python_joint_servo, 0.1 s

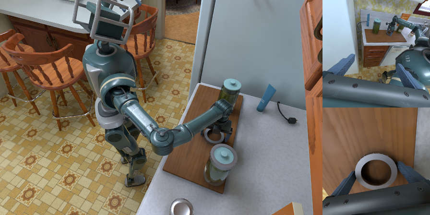R joints 91 72 -88 91 -90 92 -36, 453 -442 32, 0 -1 -100, 81 -58 0, 110. L joints 70 91 4 114 -34 95 -1, 219 288 404, 43 -71 -55, -85 -52 1, 110. Torso joints 480. Base. Camera 53 -895 862, 18 64 -75, 96 -28 -1
right.servo_j([1.580, 1.263, -1.542, 1.589, -1.572, 1.613, -0.621])
right.gripper.move(0.110)
left.servo_j([1.214, 1.597, 0.075, 1.986, -0.585, 1.652, -0.010])
left.gripper.move(0.110)
torso.move(0.480)
base.move(0.000, 0.000, 0.000)

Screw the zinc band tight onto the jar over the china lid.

right.servo_j([1.579, 1.266, -1.540, 1.588, -1.565, 1.608, -0.626])
right.gripper.move(0.091)
